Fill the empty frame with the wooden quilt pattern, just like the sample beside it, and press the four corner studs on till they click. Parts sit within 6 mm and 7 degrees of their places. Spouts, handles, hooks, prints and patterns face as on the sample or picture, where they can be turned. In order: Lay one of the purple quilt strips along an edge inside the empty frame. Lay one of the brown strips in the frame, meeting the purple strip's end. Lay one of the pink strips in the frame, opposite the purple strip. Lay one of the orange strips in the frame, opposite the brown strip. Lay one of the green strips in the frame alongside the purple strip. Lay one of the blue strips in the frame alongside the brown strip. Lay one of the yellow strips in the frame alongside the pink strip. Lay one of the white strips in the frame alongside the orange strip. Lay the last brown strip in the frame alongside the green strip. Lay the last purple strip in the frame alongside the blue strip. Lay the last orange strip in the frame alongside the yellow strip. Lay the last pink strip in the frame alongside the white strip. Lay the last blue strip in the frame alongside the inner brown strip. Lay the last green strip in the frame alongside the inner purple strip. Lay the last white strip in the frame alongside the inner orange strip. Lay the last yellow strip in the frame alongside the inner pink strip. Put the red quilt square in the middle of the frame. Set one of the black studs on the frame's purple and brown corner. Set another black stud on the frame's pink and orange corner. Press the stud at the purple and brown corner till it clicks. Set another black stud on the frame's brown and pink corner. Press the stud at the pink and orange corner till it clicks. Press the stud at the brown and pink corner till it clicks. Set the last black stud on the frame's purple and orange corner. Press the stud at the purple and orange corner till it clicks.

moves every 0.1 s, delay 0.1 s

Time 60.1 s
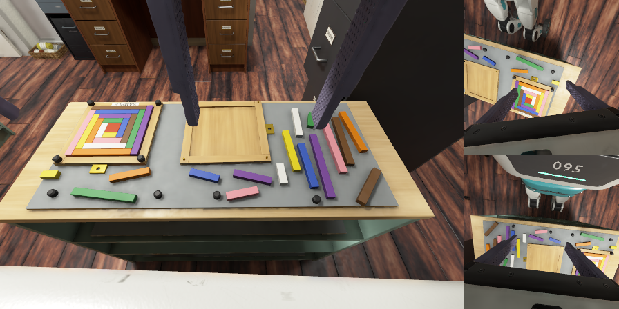C554 R507540293500600500400500503128e581485285 L397563305519598506411520458128e364516230 E502555

L516529502497502495500e494538515
L522527504497505496500e496536520
L527524506498507497500e500534525
Re501500500 L529520509498508499500e503529529
L530515510499509501500e505522533
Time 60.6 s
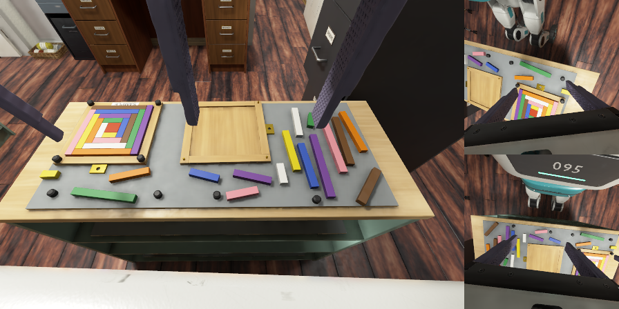C554 R507540293500600500400500503128e581485285 L408578307527596500410525464128e363535241 E502555

L533512512500511502500e508517537
L532510511500511504500e509511535
L528506509501510505500e510505532
L525503508502510506500e510501529
L522502508502510506500e511498528
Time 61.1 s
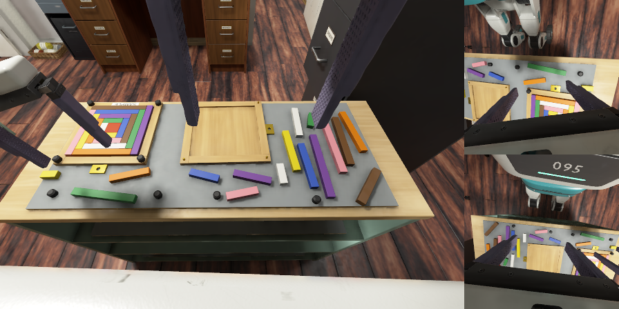C554 R507540293500600500400500503128e581485285 L424583312520598495403519482128e368540260 E502555

L519500509503509507500e512495527
L516499508503507507500e511493523
L513498506503506506500e511492520
L511498505502506506500e510492517
L508498504502505505500e509493514
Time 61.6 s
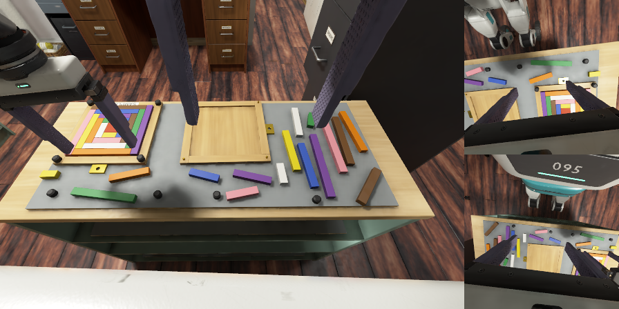C554 R507540293500600500400500503128e581484285 L433582316506600497400506497128e374536273 E502555

L506498504502504504500e505492509
L504499503502502503500
L503498502501501502500
hold
hold
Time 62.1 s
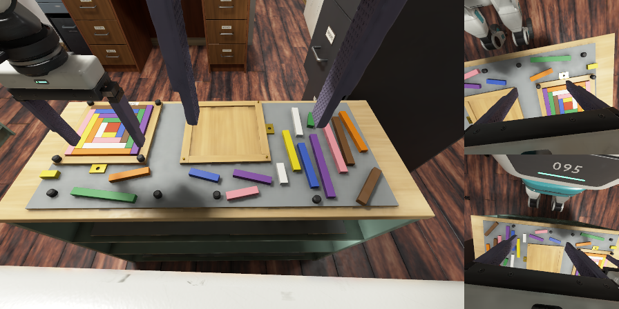C554 R507540293500600500400500503128e581485285 L435582318500600500400500503128e377534276 E502555

R503504502500500500460 L499501499500504499460
R506508504499500501460 L498503498500508500460
R511513506498500501460 L498505496500512500460
R515518508498499501500 L497507495500516500500
R518523510498499501460 L496508494500518500460
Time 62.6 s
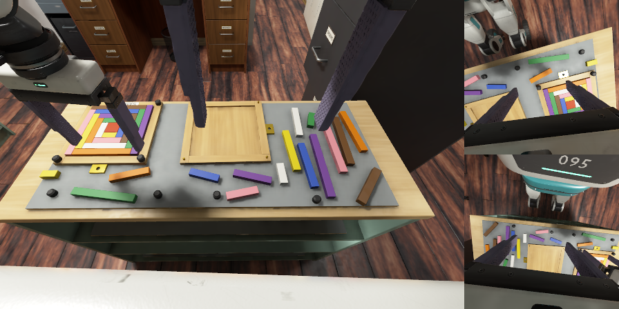C554 R511544295499600498400499503111e586489286 L435583317500600500401500517114e375535274 E502555

R521526512499500502460 L495509493500518500460
R522527513498500502460e524518500 L495510493500518500460
R522526513498500501460 L495510493500518500460
R522526513498500501477 L495510493500518500460
R522527512499499501500 L495510493500518500466
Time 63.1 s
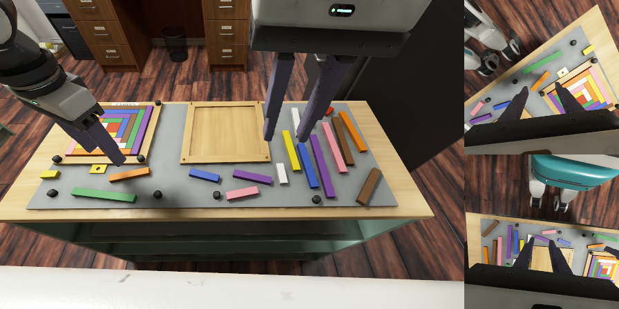C554 R522559301496600495400496502026e598500287 L432589313500600500413500549050e372537269 E502555

R522527512499499501500 L495510493500518500500
R522527513498500501500 L496509493500518500500
R522526513498500502500 L496509493500518500500
R522526513e517516493 L495510493500518500500
R521527512499499501500e515514493 L495510493500518500500
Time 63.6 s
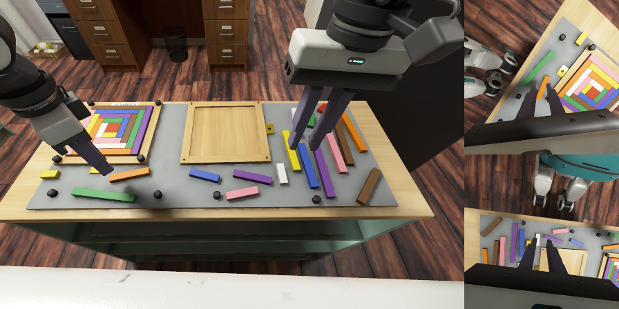C554 R534573308493599491400493501026e609511284 L429594309500600500435500576027e370538264 E502555

R521527512498499501500 L495510493500518500500
R522526513498500501500 L496509493500518500500
R522526513498500501500 L495509493500517500500
R522526513499500502500 L495510493500518500500
R522527513499500502500 L495510493500518500500
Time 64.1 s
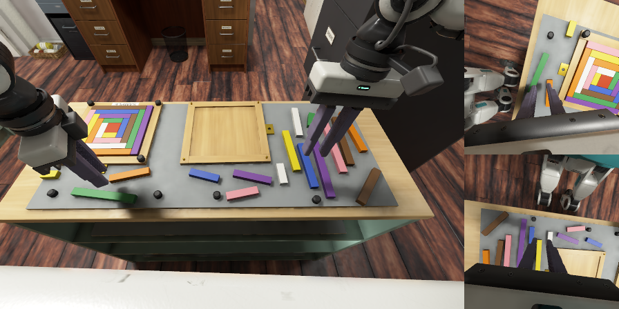C554 R546588315490599487400490501026e615520281 L427599305500600500464500593027e367539259 E502555

R522527513499499501500 L495509492500518500500
R521526512498499501500 L495508493500518500500
R519521511 L496506494500518500500
R517515510499500501500 L496505495500517500500
R512513507499500501500 L497505496500515500500
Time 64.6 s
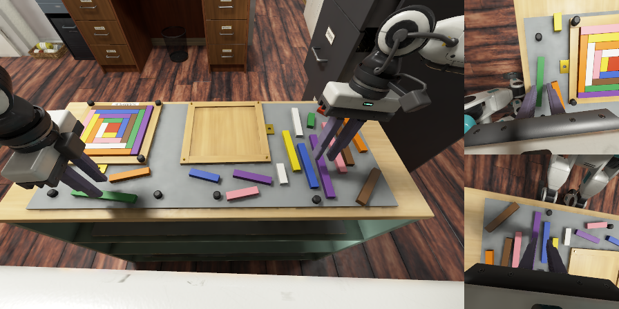C554 R557601322488598484401488500026e618527279 L424604302500600500498500600027e366539254 E502555

R508513505499500501500 L499506497500511500500
R504509503e500500500 L499505499500506500500
hold
hold
hold
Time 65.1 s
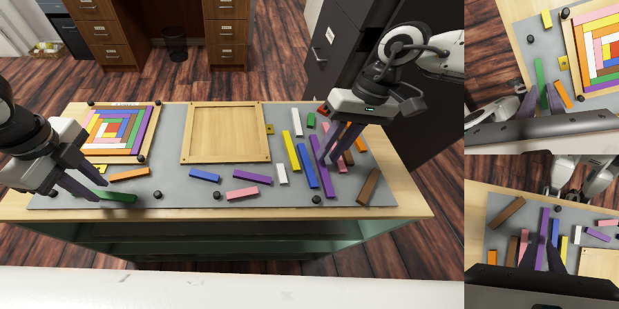C554 R560606324486598483401486500026e618528279 L424606301500600500512500599027e366539253 E502555

R498506500
R496511500500501500500
R497512500
R499509500
hold
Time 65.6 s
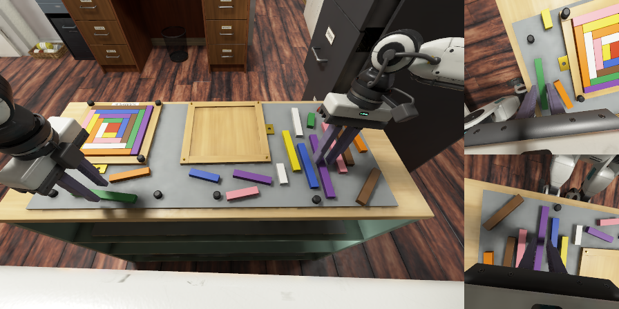C554 R559610324486598483401486501026e618530280 L424606301500600500512500599027e366539253 E502555

R501501500
hold
R500500500
R500500500500500500474
hold
hold
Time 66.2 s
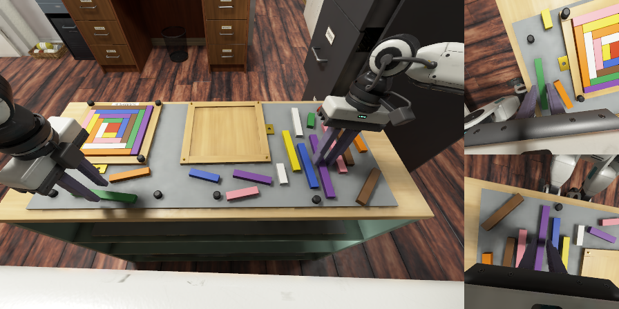C554 R559610324486598483401486501026e618530280 L424606301500600500512500599027e366539253 E502555

hold
hold
hold
R500490500
R499481501
R496477503500503499500
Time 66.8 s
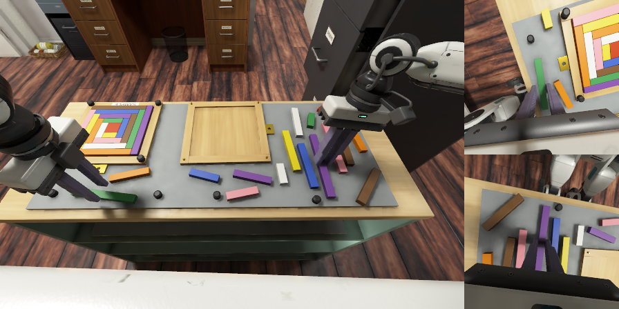C554 R559608324486598483401486501018e618529280 L424606301500600500512500599027e366539253 E502555

R492478506500507499500
R485482511501512499500
R479487516501516498500
R475492521501518498500
R472496523501519499500e478492518 L500500500
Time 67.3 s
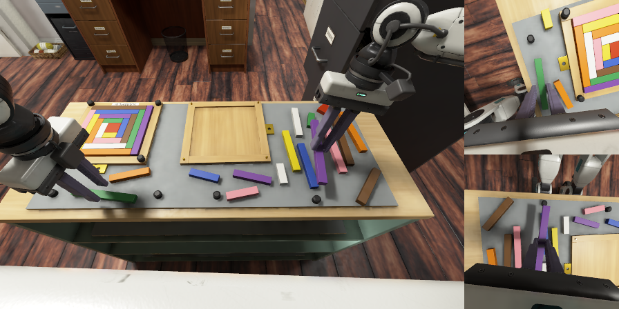C554 R552598329486598487403489521018e612525285 L424606301500600500512500599027e366539253 E502555

R471499524501519499500e476493518
R471499524502518499500
R471500523502518499500
R471500523501518499500
R470500524501518500500
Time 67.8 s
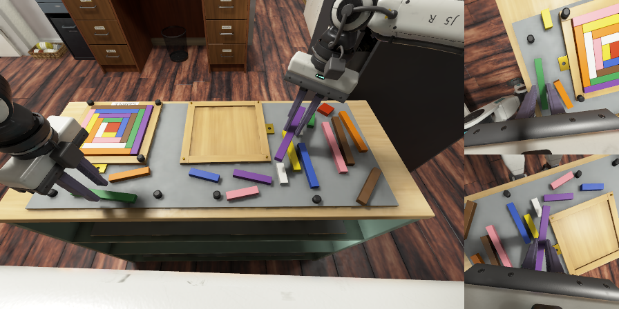C554 R536597342485599494416491553018e598522295 L424605301500600500512500599027e366539253 E502555

R470500524502518500500
R471500524502518500500
R471500524501518501500
R471500523501518501500
R471500523501518501500
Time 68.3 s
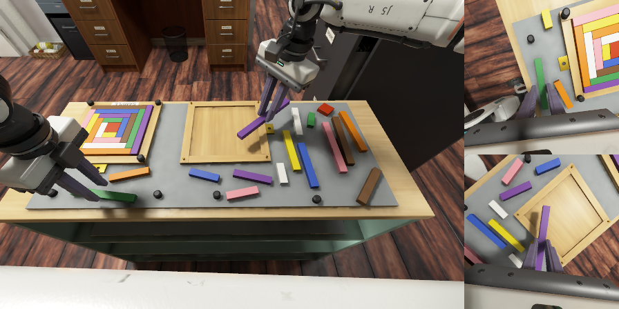C554 R520597355484599500439490578018e581523302 L424605301500600500512500599027e366539253 E502555

R471500524502518501500
R471500524502518501500
R471501524501518502500
R471503523501518502500
R474506521501518502500
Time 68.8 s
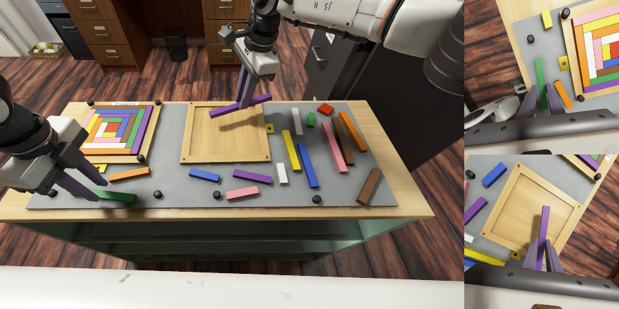C554 R504598368483598507469488594018e560526305 L424605301500600500512500599027e366539253 E502555

R478509519502518502500
R484513514502515502500
R489514510501511502500
R495509505500506501500
hold
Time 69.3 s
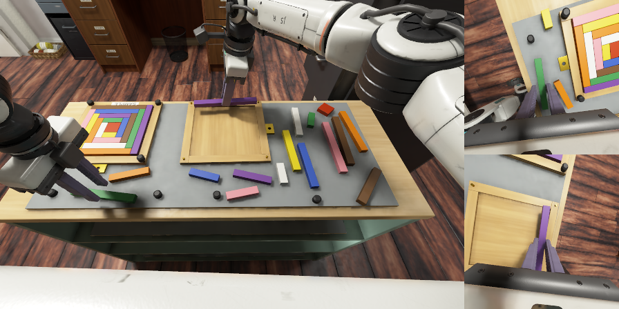C554 R494603376482598513496487599018e547532304 L424605301500600500512500599027e366539253 E502555

R500500500
hold
R500501500
R502506499499500499500
R503511499498501498500
R500510500499501498500
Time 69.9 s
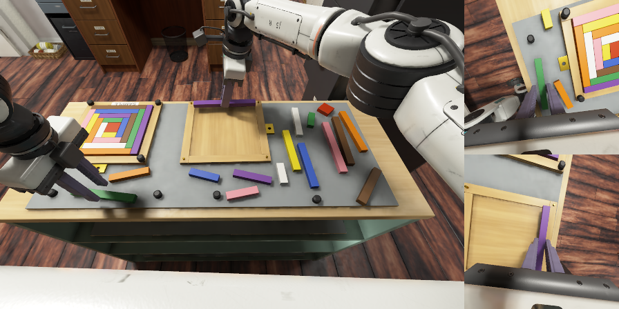C554 R495605376483598512497487599018e545533304 L424605301500600500512500599027e366539253 E502555

R497504501500500499500
R498502502500500501500
R500503502500500502500
R501504502500500502500
hold
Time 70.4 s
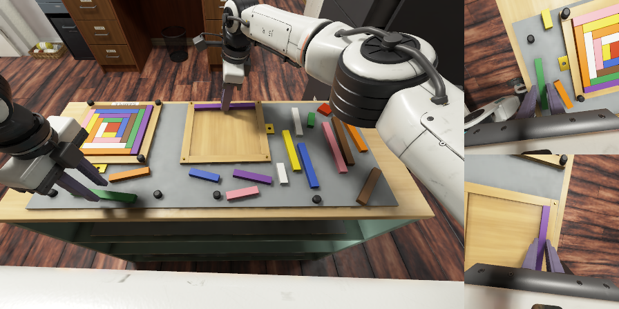C554 R494608376483598511497488599018e542535303 L424605301500600500512500599027e366539253 E502555

R501501501
hold
hold
R500500501500499500510
R500500501500499500508
